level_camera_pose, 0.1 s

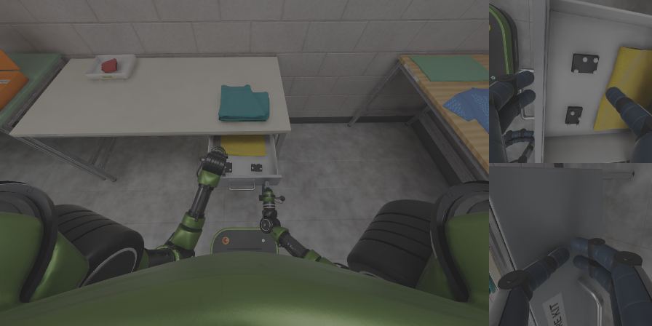R 118 864 322, 0 58 82, 0 82 -58, 2, tips 0 -10 145, 12 9 147, -12 10 147. L -117 743 384, -1 99 17, -5 -17 98, 80, tips 0 50 146, 12 -48 146, -12 -47 146. Base. Head 0 62. Camera 1545, 0 88 47, 100 0 0
R529716330500558582500582442002t500500500i500500500m500500500 L471686346499599517495483598080t500500500i500500500m500500500 B500500500 E500500

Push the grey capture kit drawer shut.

R529716337500557582500582443007t500496502 L471686346499599517495483598081
